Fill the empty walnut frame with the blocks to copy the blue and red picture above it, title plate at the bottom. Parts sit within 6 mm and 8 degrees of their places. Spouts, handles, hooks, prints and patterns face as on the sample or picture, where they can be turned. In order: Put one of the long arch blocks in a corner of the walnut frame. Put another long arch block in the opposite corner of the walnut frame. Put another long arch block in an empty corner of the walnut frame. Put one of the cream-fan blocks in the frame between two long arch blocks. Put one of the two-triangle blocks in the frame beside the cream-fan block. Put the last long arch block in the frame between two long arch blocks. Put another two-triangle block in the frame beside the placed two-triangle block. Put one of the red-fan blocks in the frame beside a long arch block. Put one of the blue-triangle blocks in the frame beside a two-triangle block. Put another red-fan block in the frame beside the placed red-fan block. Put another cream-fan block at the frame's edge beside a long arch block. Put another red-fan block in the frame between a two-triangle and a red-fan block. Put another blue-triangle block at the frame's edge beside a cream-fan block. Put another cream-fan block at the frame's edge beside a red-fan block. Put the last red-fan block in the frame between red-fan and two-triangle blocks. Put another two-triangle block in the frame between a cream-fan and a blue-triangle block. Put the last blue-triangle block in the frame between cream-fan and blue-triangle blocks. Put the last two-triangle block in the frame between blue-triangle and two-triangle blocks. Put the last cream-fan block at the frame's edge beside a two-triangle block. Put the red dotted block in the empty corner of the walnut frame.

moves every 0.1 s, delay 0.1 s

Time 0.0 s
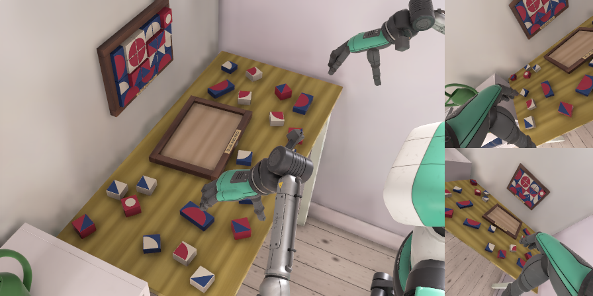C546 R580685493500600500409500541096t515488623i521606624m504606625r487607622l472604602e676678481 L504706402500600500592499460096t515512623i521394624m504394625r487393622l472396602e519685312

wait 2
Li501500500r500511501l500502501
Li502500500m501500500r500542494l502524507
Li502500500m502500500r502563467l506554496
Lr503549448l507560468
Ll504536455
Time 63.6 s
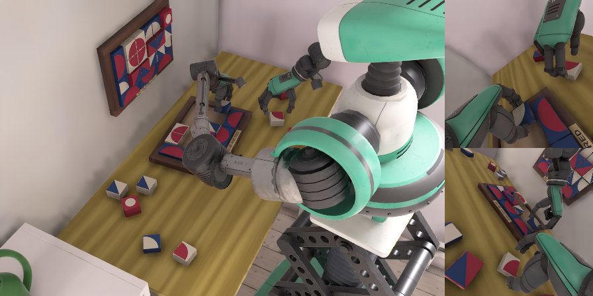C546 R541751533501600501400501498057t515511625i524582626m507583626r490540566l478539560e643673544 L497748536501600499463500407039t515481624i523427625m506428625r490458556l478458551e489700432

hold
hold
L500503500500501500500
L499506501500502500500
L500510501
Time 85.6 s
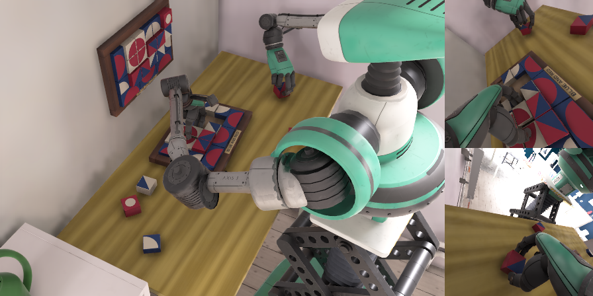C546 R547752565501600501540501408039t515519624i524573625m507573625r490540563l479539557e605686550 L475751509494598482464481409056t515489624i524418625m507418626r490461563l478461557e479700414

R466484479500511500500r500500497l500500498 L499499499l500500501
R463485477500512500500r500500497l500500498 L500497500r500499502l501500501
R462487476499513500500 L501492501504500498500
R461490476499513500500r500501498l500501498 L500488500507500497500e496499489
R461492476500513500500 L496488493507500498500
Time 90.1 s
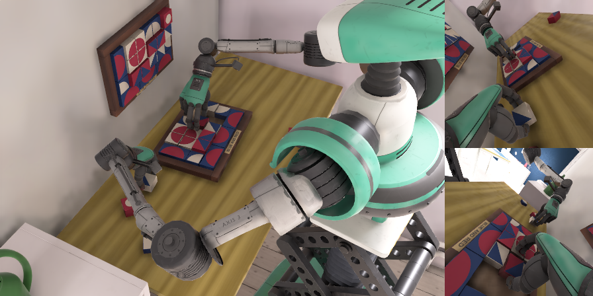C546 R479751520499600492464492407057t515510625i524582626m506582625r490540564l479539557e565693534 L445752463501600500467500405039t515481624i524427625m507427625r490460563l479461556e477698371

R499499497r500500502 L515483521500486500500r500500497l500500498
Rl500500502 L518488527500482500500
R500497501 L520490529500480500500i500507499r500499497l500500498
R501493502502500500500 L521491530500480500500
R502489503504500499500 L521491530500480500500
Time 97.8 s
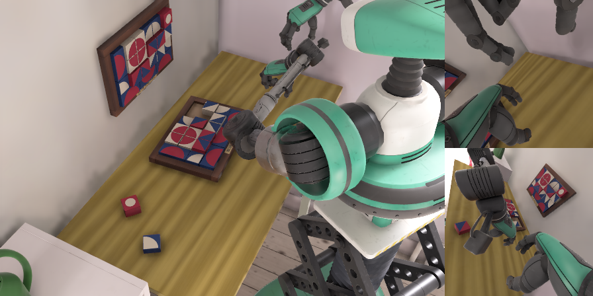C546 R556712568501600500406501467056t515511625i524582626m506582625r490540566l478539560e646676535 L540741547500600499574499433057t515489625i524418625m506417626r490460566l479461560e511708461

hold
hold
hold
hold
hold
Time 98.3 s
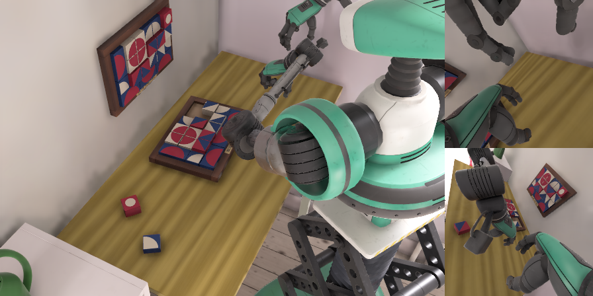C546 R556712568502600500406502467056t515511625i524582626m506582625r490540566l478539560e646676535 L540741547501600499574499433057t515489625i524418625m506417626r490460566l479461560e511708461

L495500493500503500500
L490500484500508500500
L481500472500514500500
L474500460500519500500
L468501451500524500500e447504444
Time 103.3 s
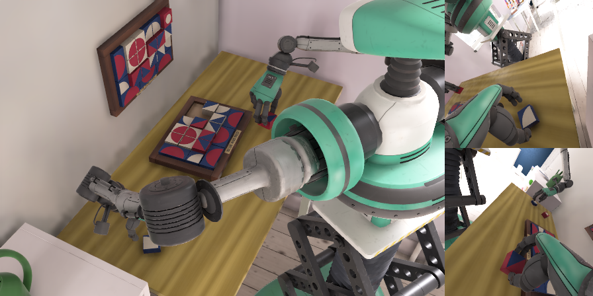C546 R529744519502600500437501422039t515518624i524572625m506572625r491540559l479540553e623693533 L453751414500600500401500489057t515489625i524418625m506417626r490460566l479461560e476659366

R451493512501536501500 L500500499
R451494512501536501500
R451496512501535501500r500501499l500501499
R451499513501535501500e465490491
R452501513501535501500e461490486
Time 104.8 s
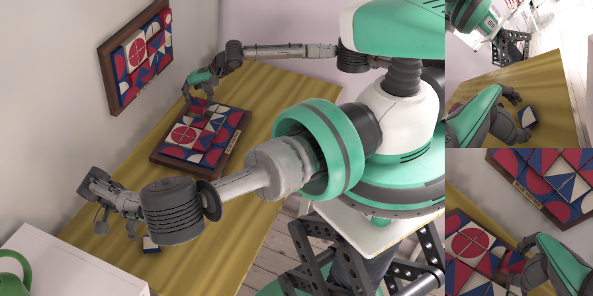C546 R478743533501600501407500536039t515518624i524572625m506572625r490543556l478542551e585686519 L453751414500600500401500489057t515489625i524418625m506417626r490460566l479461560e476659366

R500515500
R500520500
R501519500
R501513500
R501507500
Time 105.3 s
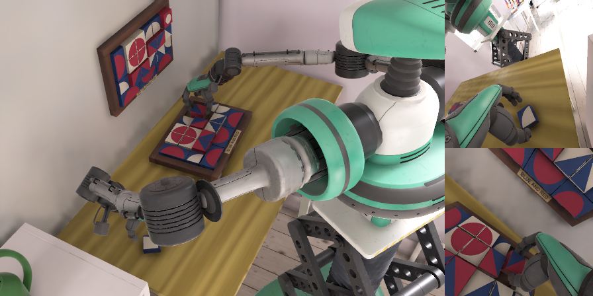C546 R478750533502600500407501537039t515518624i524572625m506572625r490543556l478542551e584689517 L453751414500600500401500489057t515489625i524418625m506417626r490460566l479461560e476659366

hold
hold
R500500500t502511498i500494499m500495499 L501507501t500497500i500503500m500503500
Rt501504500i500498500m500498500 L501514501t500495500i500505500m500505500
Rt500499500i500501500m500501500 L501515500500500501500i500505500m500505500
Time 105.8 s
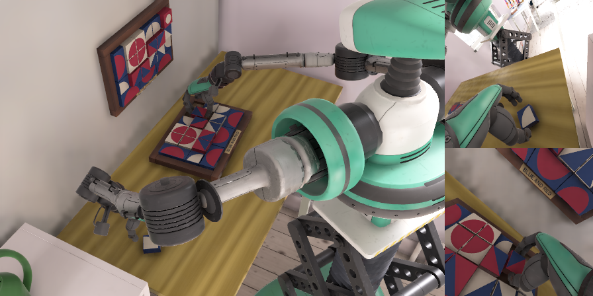C546 R479752533502600500407501537039t516518624i524572625m506572625r490543556l478542551e584690516 L453753414501600500401500489054t515488625i524419625m506419626r490460566l479461560e475660366

Rt499499500i500501500 L500512500t500496500i500505500m500506500
R499498500499500497500t500499500i500502500m500502500 L501507500t500496500i500505500m500506500
R499496501498500495500t500498500i500503500m500503500 Lt500496500i500506500m500506500
R499495500498500494500t500495500i500507500m500506500r500499501l500499501 Lt500496500i500505500m500506500
R502496499498500495500t500495500i500508500m500507500r500499502 Lt500499500i500501500m500501500
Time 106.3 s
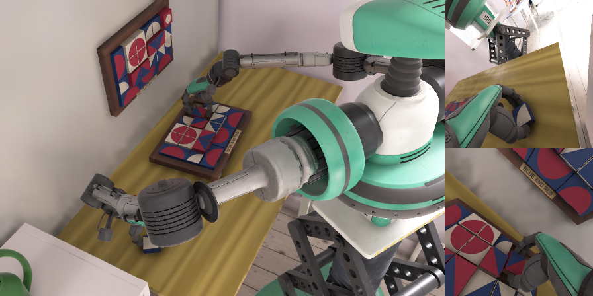C546 R478752533505600499407505537044t515516625i524575626m506575625r490543556l478542551e582689515 L453758414500600500401499489041t515483625i524427626m506427626r490460566l479461560e474662367

R507498497r500498506l501498505 L500498500t500493499i499502500m500502499r500500499l500500499
R513499496m500503500r500499504l501499504 L500496501500499500500t501488498i499504499m500504498r500500497l501500497
R515500495r500499506 L501491508500498500500t501486497i499506498m500507497
R513500495r500499505l500500502 L503486518500496500500t501487498r500500497l501499497
R508500497r500499503 L506480532500492500500t501486498i499508499m500508498r500500497l501500497
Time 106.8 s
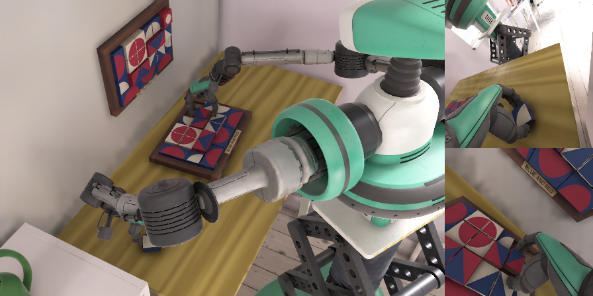C546 R483751531509600497408510537056t515511625i524582626m506582625r490541562l479540556e585689518 L453756415500600500401500487039t515482624i524428625m506428625r490460564l479461557e475661367

R504500498r500500502l500500502 L508476545500489500500r500500497l500500498
R501499499 L509479555500486500500r500500497l500500498
R499497501l500500502 L510484561501485499500
R498492501500500501500e500494503 L511489563501484499500r500499497l500499498
R498489501501500503500e504493506 L511492563500484500500
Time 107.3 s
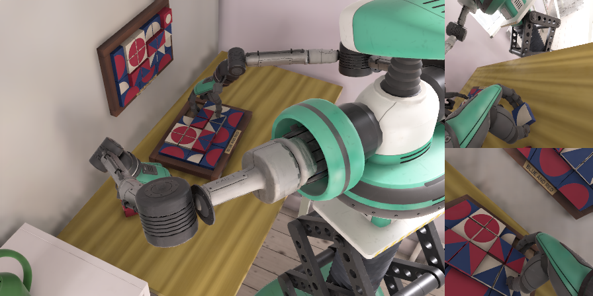C546 R485751531510599497408510537057t515511625i524583626m506583625r490540566l478539558e587689519 L457746440500600499406500467039t515482625i523428626m506429625r490460560l479461554e472666371

R503489506502500504500l501500501 L512494563500484500500
R509489513502500503500 L512494563501484500500t500485497r500499498l500499499e491523530
R517490523501500503500 L511495563501484500500
R524490532501500503500 L511496564501484501500
R530491540501500502500 L511499563500484501500i500507498r499499499l500499499
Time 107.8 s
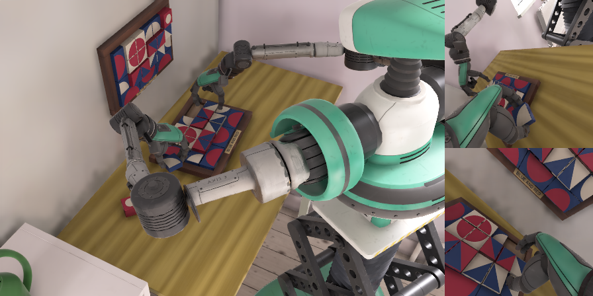C546 R489744538503600500407503537057t515511625i524583626m506583625r490540566l479539560e597687526 L464743477501600499421500439038t515482624i523428626m507428625r490458556l478459552e467683390

R533491544501500502500 L511500563500484501500
R533493546e530495513 L511502563501484500500
R533495545 L511503563501484501500
R530496542 L511503563501484501500
R527499536 L511503562501485501500
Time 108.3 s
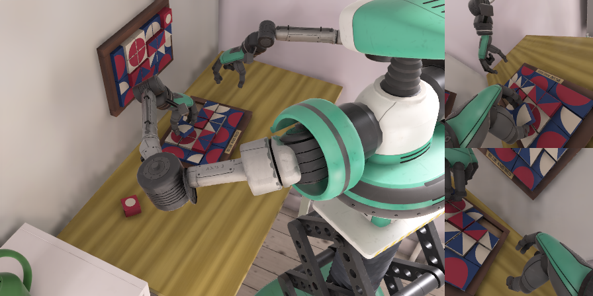C546 R505741559501600501407501537057t515511625i524583626m506583625r490540566l479539560e609686532 L469743508501600499440499420038t515482624i524429625m507428625r490458556l478458551e467690409

R519499527 L510503557501486501500e511502547
R513500517 L508503550500487501500
R506499508 L506505537500490501500t502486498r500499500
L504506523501494501500
L501504510501497501500
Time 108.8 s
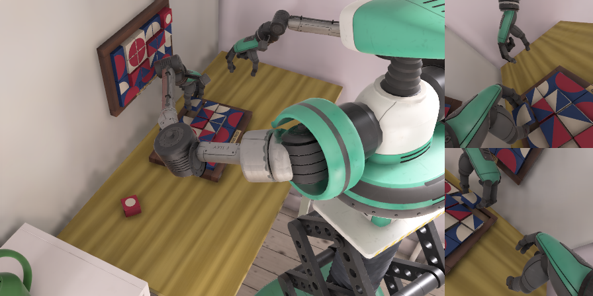C546 R514741572501600500407501537057t515511625i524583626m506583625r490540566l479539560e615686533 L475744536501600499461499408038t515482624i524429625m507428625r490457556l478458551e473692433

hold
L499501499
hold
hold
L500500500
L500502500
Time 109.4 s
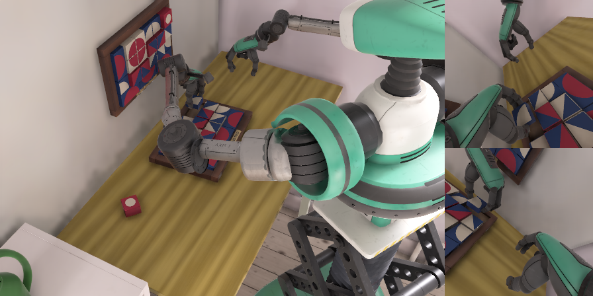C546 R514741572501600501407501537057t515511625i524583626m506583625r490540566l479539560e615686533 L475746539500600500463500407038t515482624i524429625m507429625r490457556l478458551e475693435

L500505501499500501500
L501511501499501501500
L501518501
L500521500
L500516500
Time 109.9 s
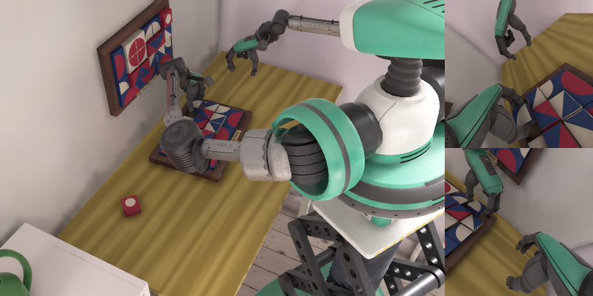C546 R514741572501600501407501537057t515511625i524583626m506583625r490540566l479539560e615686533 L475751539499600498463498407038t515482624i524429625m507429625r490457556l478458551e476694436

L500509499
hold
L500500500
hold
hold
hold
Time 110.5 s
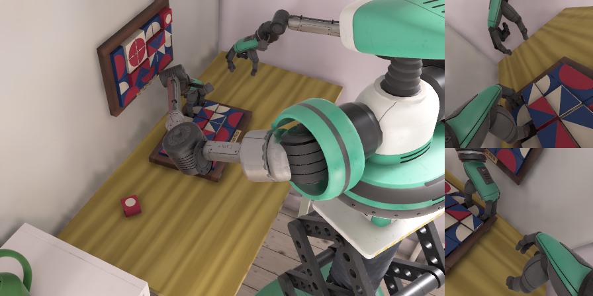C546 R514741572501600501407501537057t515511625i524583626m506583625r490540566l479539560e615686533 L475755539499600499463499407038t515482624i524429625m507429625r490457556l478458551e477696437

hold
L501499500
hold
L500499500
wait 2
Lt501489498i499505499m499505498
L500500500t500496500i500502500m500502500
Lt500501500i500499500m500499500
L501500500499500500500t500501500i500499500m500499500
L501497501495500502500t500501500i500498500m500498500
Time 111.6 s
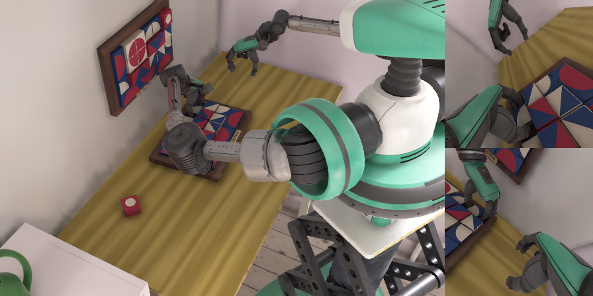C546 R514741572501600501407501537057t515511625i524583626m506583625r490540566l479539560e615686533 L475755539499600499463498407041t515484625i524427625m506428626r490457556l478458551e477696437

L501494502490500504500t500502500i500498500m500497500
L501493502489500505500t500505500i500494500m500493500r500501501l500501501
L500494499490500504500t500505500i500492500m500492500r500501502
L497496492t500503500r500502506l501502505
L495498486498500501500r500501504l501501503
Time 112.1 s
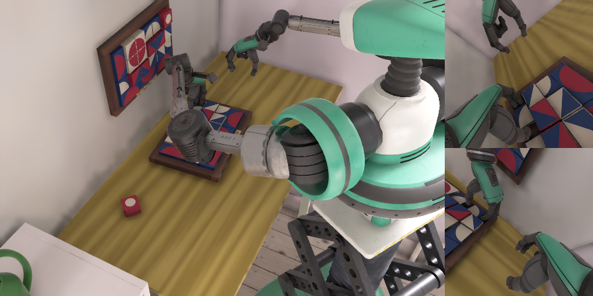C546 R514741572501600501407501537057t515511625i524583626m506583625r490540566l479539560e615686533 L475753539494598484463483409052t515488625i524421625m506420626r490458557l478459552e479692444

L493500484r500501507l501501505
L495500486l501501504
L497500491r500501503l501501504
L498500495r500500501l500500502
L500499499r500500501
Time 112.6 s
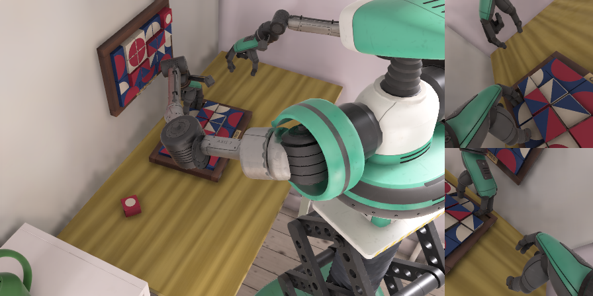C546 R514741572501600501407501537057t515511625i524583626m506583625r490540566l479539560e615686533 L472753532493598482463481409056t515489625i524418625m506418626r490460565l479461559e476692438

L500496500
L500489501504500498500
L500483499507500497500e492496487
L500484492507501497500e489496480
L499488482506503497500
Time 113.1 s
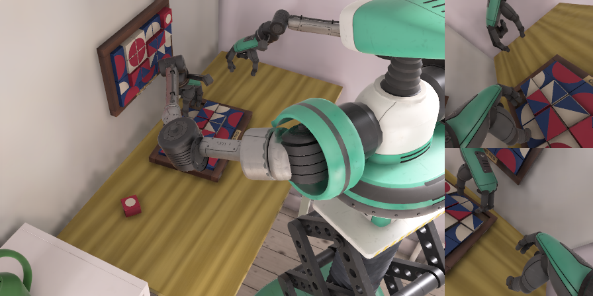C546 R514741572501600501407501537057t515511625i524583626m506583625r490540566l479539560e615686533 L472748532495599489463488408056t515489625i524418625m506418626r490460566l478461560e473691433

L497494466505506497500
L495496453504508497500
L493497442504510497500
L492497436504511497500
L490498434502512498500
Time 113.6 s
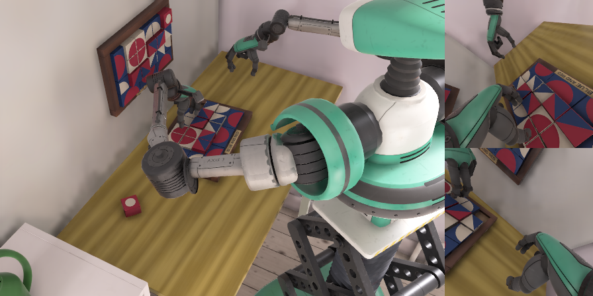C546 R514741572501600501407501537057t515511625i524583626m506583625r490540566l479539560e615686534 L470745513499600497452497412056t515489625i524418625m506418626r490460566l478461560e467691412

L488498435500513499500
L485499436499514499500
L482500437499514499500
L477502439499515500500
L472504441499516500500
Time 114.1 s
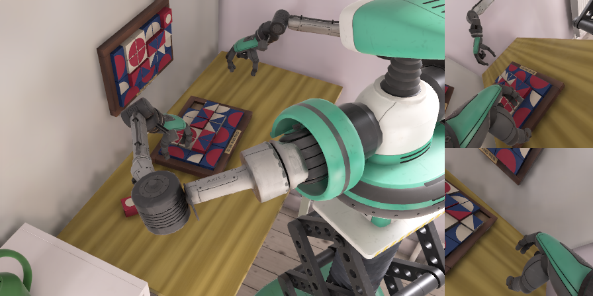C546 R514741572501600501407501537057t515511625i524583626m506583625r490540566l479539560e615686534 L462744476499600500431499428056t515489625i524418625m506418626r490460566l478461560e468678382

L465505444500517499500
L460506448499517499500
L459507455499517500500
L462508462499515500500
L471506473499511500500
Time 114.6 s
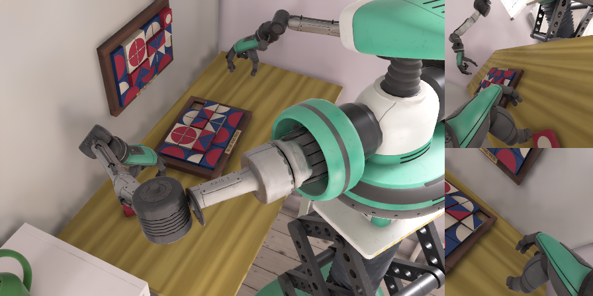C546 R514741572501600501407501537057t515511625i524583626m506583625r490540566l479539560e615686534 L445746451500600500414500449056t515489625i524418625m506418626r490460566l478461560e469676378

L481504483499507500500e497503509
L491502492499504500500e498500506
L497500498e499501503
hold
L500500500500500500500
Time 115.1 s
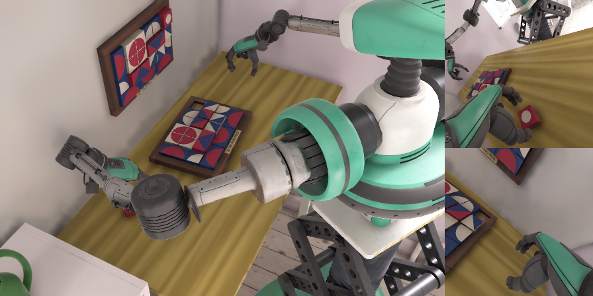C546 R514741572501600501407501537057t515511625i524583626m506583625r490540566l479539560e615686534 L436748443500600500408500460056t515489625i524418625m506418626r490460566l478461560e468678382

hold
L500501500t500497500i500503500m500503500
L500507500500501500500t500495500i500505500m500505500
L500513500500502500500i500505500m500505500
L500514500t500496500i500505500m500506500
L500511500t500496500i500505500m500506500
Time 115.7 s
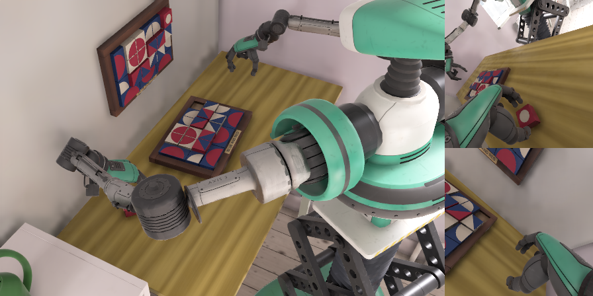C546 R514741572501600501407501537057t515511625i524583626m506583625r490540566l479539560e615686534 L436752443500600500408500462047t515485625i524423625m506423626r490460566l478461560e468680383

L500506500t500496500i500505500m500506500
Lt500496500i500505500m500506500
Lt500498499i499501500m500502499
Lt500492498i499502499m500503498r500500498l500500499
Lt500486498i499504499m500505498r500500497l501500497
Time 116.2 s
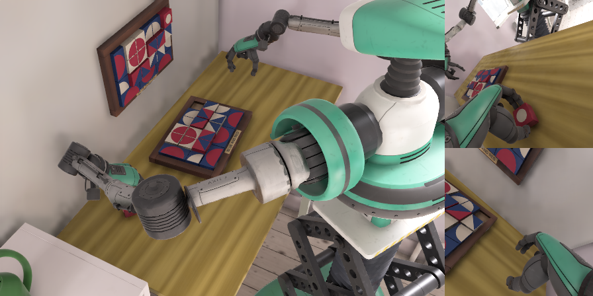C546 R514741572501600501407501537057t515511625i524583626m506583625r490540566l479539560e615686534 L436754443500600500408500462041t515483624i524427626m506428626r490460566l478461560e468681384

L501497501t501486498i500506499r500500497
L507491505500498500500m500507498r500500497l501499497
L513486512500495500500i499507499r500500497
L523483522500492501500r500500497l500500498
L532482532501489500500r500500497l500500498
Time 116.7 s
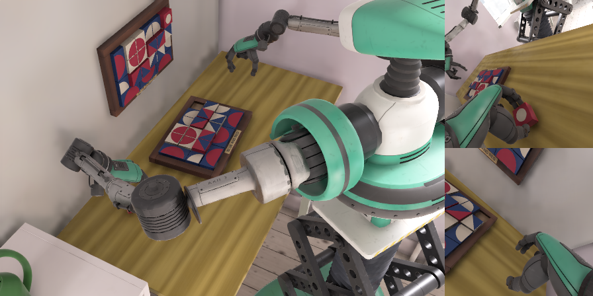C546 R514741572501600501407501537057t515511625i524583626m506583625r490540566l479539560e615686534 L439751445500600499409500459039t515481624i524428625m507428625r490460562l479460556e468679382

L538482541501486500500
L539482547500485500500m499507498r500499497l500499498
L536482552500484499500
L533485555501485499500
L529489558501486500500r500499499l500499498
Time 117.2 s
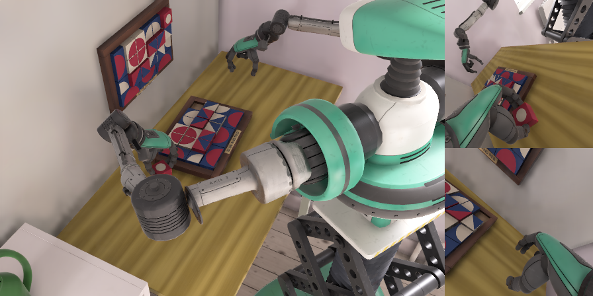C546 R514741572501600501407501537057t515511625i524583626m506583625r490540566l479539560e615686534 L457742468500600499422499437039t515482624i523428625m506428625r490459558l478459552e468677381

L525493559501486500500e495516533
L520497561501486500500
L517500562500487500500t500487498r500499499
L515502562500488500500
L512501563501489500500
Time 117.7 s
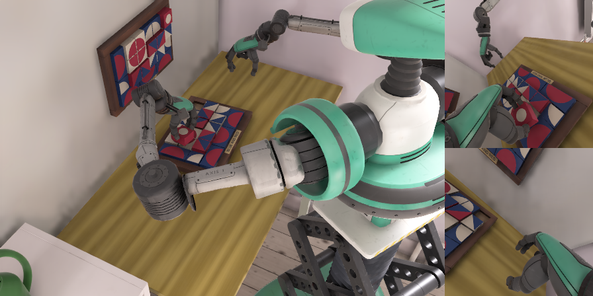C546 R514741572501600501407501537057t515511625i524583626m506583625r490540566l479539560e615686533 L470739499500600499440499420039t515482624i523428625m506428625r490458556l478458551e466687400

L510502563501489501500
L509503562500489501500e512504555
L507502558500490501500e515500553
L506502552501491501500e517499547
L504504538501493501500
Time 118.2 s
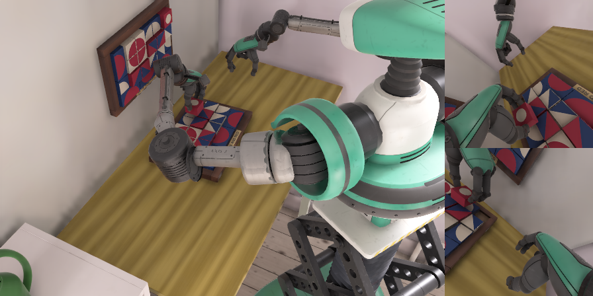C546 R514741572501600501407501537057t515511625i524583626m506583625r490540566l479539560e615685533 L475740532501600499457499410039t515482624i523428625m506428625r490458556l478458551e472691429

L502505524501496501500
L500504510
hold
L499500500
hold
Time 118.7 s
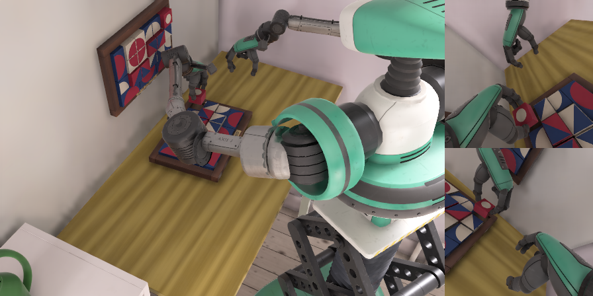C546 R514741572501600501407501537057t515511625i524583626m506583625r490540566l479539560e615686533 L477742544500600500463500407039t515482624i523428625m506428625r490458556l478458551e477691440

hold
L500502499500501500500
L500506499500502499500
L500514500
L500520500
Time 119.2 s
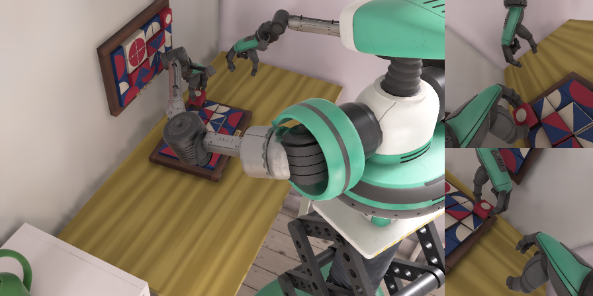C546 R514741572501600501407501537057t515511625i524583626m506583625r490540566l479539560e615686533 L477745544501600500462500408039t515482624i523428625m506428625r490458556l478458551e478692441

L501519500
L500513499
L500506499
L500502500
hold
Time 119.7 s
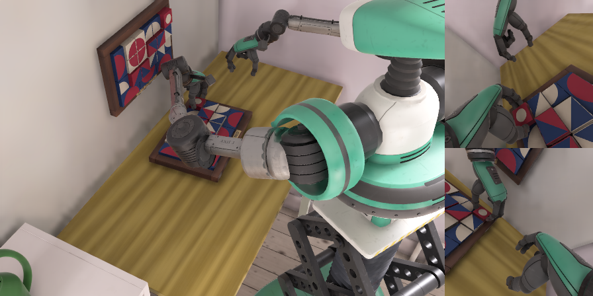C546 R514741572501600501407501537057t515511625i524583626m506583625r490540566l479539560e615686533 L477751544501600500462500408039t515482624i523428625m506428625r490458556l478458551e479695441

hold
Lt501490499i500505499m500505499
L500500500t500497500i500502500m500502500
Lt500501500i500499500m500499500
Lt500501500i500498500m500499500
L501498499t500501500i500498500m500498500
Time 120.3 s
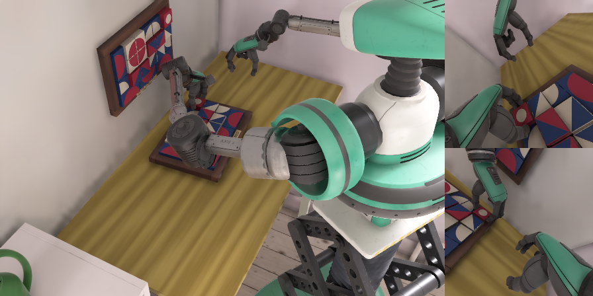C546 R514741572501600501407501537057t515511625i524583626m506583625r490540566l479539560e615686533 L477752544501600500462500408042t515483625i524427626m506427626r490458556l478458551e479695442

L501496499t500502500i500498500m500497500
L500489500t500505500i500494500m500493500r500501502l500501501
L499483499t500505500i500493500m500492500r500503503l501503503
L499479493i500494500r500501506l500501504
L499476484r500501504l500501503
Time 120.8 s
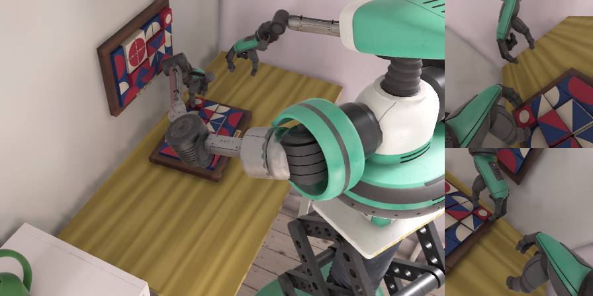C546 R514741572501600501407501537057t515511625i524583626m506583625r490540566l479539560e615686533 L477747544501600500462500408054t515488625i524419625m506419626r490460558l478461553e477693439

L498466472r500500503l500500505e480487470
L496458461500500501500r500500502
L496460451r500500502l501500504
L497469446r500500502
L498484448r500500502
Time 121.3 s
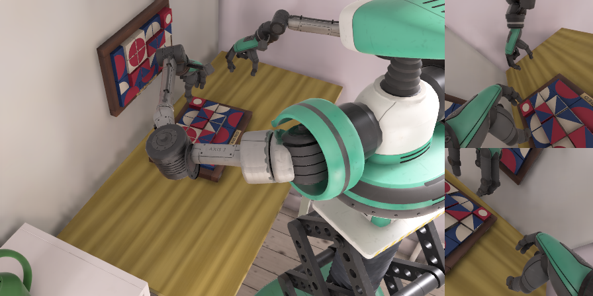C546 R514741572501600501407501537057t515511625i524583626m506583625r490540566l479539560e615686533 L475728525499600501462500408057t515489625i524418625m506418626r490460564l479461559e467686417

L499496455r500500502
L499503466
L499504478
L500502490
hold
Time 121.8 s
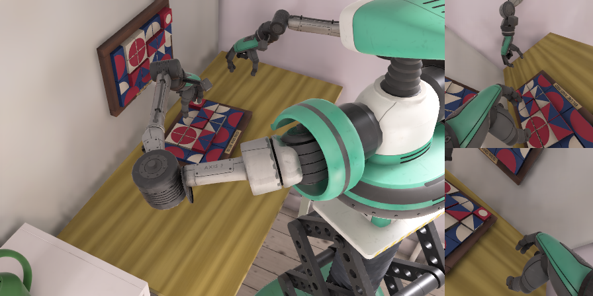C546 R514741572501600501407501537057t515511625i524583626m506583625r490540566l479539560e615686533 L474727506499600500462500408057t515489625i524418625m506418626r490460566l479461560e465683401

hold
hold
hold
hold
hold
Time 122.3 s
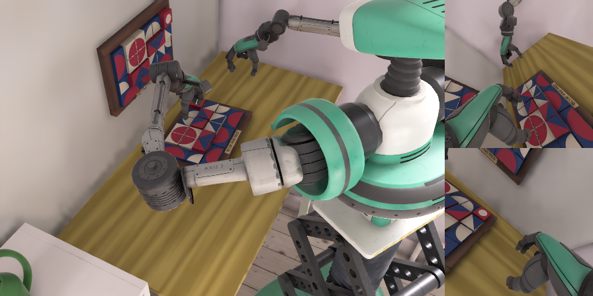C546 R514741572501600501407501537057t515511625i524583626m506583625r490540566l479539560e615686533 L475727506500600500462500408057t515489625i524418625m506418626r490460566l479461560e465683402

hold
hold
hold
hold
hold
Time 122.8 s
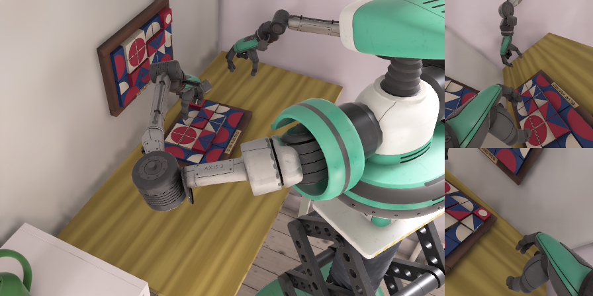C546 R514741572501600501407501537057t515511625i524583626m506583625r490540566l479539560e615686533 L475727506500600500462500408057t515489625i524418625m506418626r490460566l479461560e465683402

done
